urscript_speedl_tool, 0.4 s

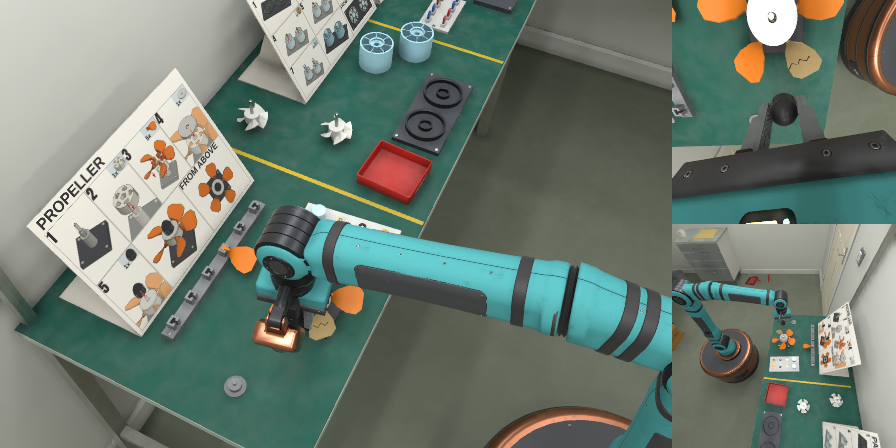R -47 981 509, 0 100 0, 97 0 -25, 31. Camera 1920, 2 81 58, 100 -2 0

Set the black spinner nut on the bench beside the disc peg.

speedl(in_tool([-0.078, 0.000, 0.050, 0.02, 0.00, 0.61]), a=5)
rq_move(206)
